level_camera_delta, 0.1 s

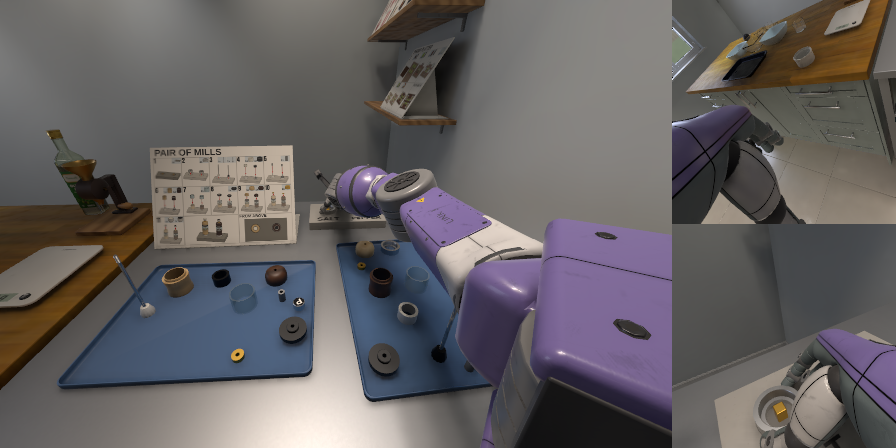R -25 399 782, -50 76 42, 64 0 77, 33, tips 15 13 124, 15 76 125, 6 45 63, -10 43 55. L -501 208 -328, 0 100 0, 78 0 -62, 96, tips 15 12 123, 21 -106 124, 4 -106 125, -13 -107 122. Base. Head -52 31. Camera 1344, 0 51 86, 100 0 0

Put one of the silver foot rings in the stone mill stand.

R500500500500500500501t500499500i500502500m500500500r500500500 L500500500 B500500500 E500500
